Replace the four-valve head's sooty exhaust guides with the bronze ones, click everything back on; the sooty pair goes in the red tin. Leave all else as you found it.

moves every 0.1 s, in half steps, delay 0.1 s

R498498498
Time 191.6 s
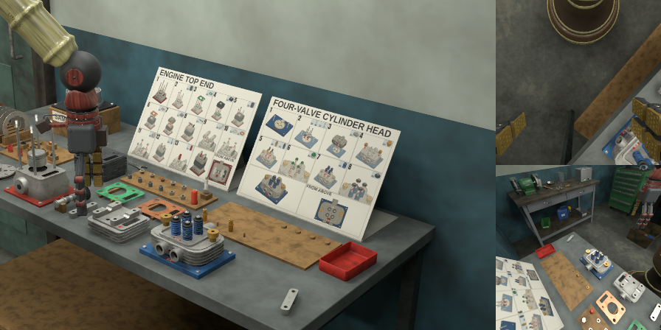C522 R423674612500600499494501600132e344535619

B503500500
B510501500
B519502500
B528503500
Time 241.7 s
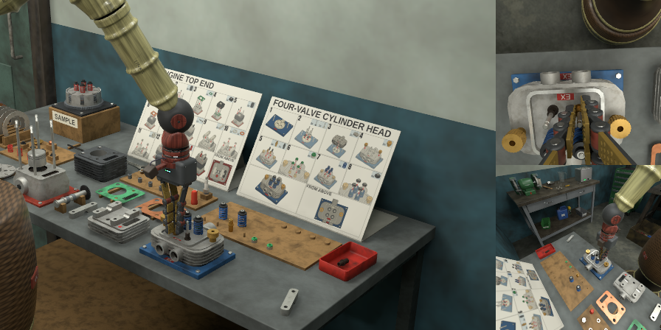C522 R465712659500600500421500562007e405556643

R498516498
R500518498
hold
R498520498
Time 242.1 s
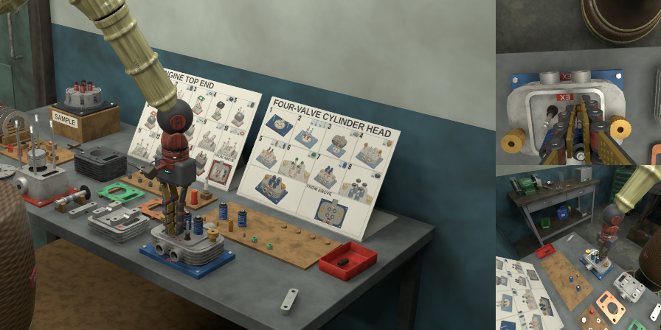C522 R465712659500600500421500562007e406557643

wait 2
R498508498
R498500498
R498494498
R498490498
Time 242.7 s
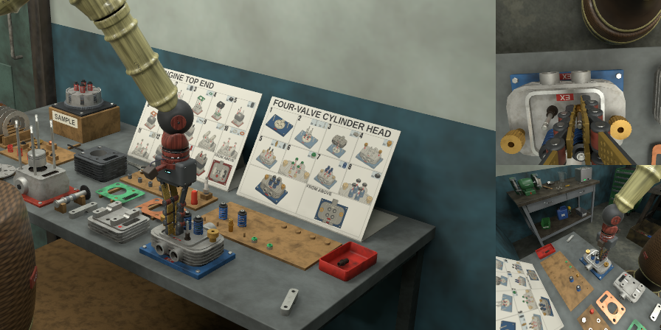C522 R465712659500600500421500562007e406557643

hold
hold
R498490498500500500515
hold
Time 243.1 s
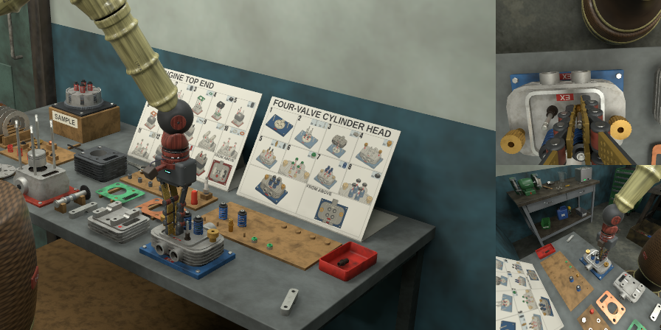C522 R465712659500600500421500562007e406557643

hold
hold
hold
hold
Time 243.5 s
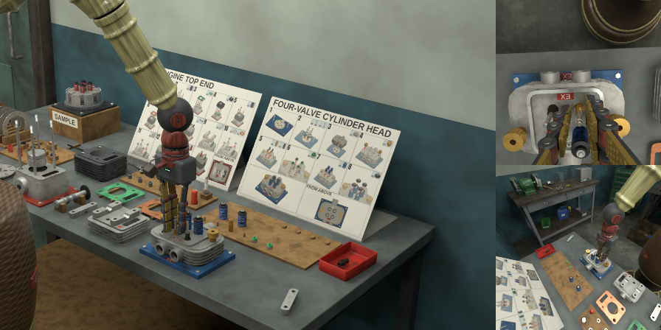C522 R465711659500600500421500562022e405556643

R500494498
R498486498
R498474498
R496464498
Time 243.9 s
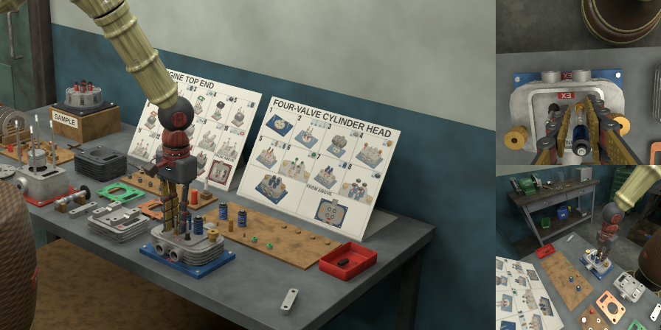C522 R465710659500600500421500562022e405556643

R498452498
R498442498
R502448494500492500500
R512464488500478500500
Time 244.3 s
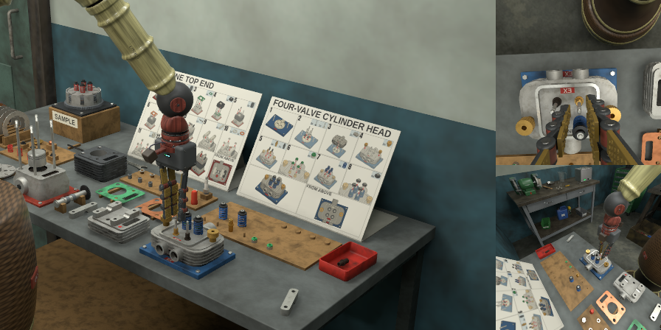C522 R465700659500600500421500562022e400551641

R519484483500466500500
R527494479500462500500
R525500477500462500500
R523504477500464500500
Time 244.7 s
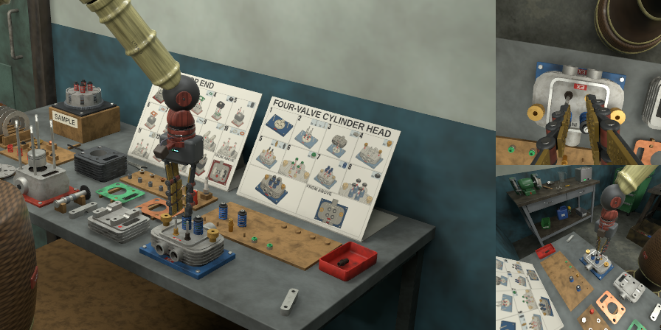C522 R469698656500600500409500542022e400550639

R517518485500472500500
R508542492500484500500
R500556496
R498548498500500498500
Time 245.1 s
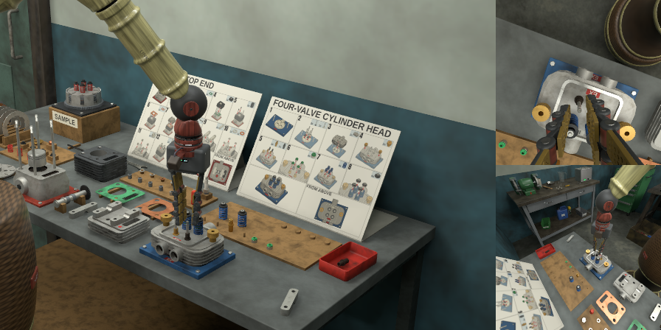C522 R472704653499600500404499526022e405553639

R498532498
R498518498
R498510498
hold
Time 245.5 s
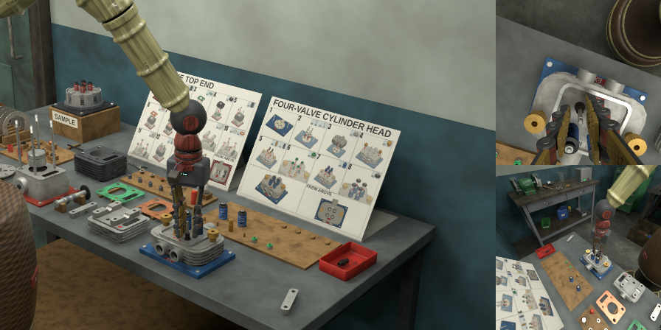C522 R473711653500600500404500527022e409558640

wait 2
R496496498500500500478
hold
R498498498
hold
